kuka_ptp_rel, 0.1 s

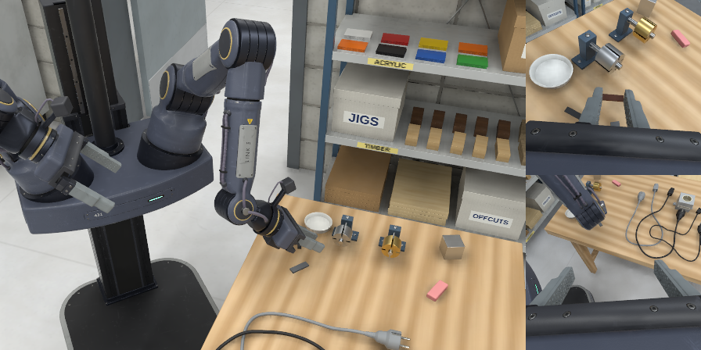R joints -19 3 -11 115 32 45 95, 412 -73 308, 28 68 -67, 94 -35 4, 110. L joints -8 52 -6 108 -88 65 162, 475 326 53, 18 76 -62, 98 -14 11, 29. Torso joints 513. Camera 1224 -185 904, -71 37 -60, 45 89 0

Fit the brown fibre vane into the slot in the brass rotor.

L: PTP_REL {A1 0.27, A2 -1.18, A3 0.08, A4 0.38, A5 0.03, A6 -0.78, A7 2.93}
L: GRIP(0.0)
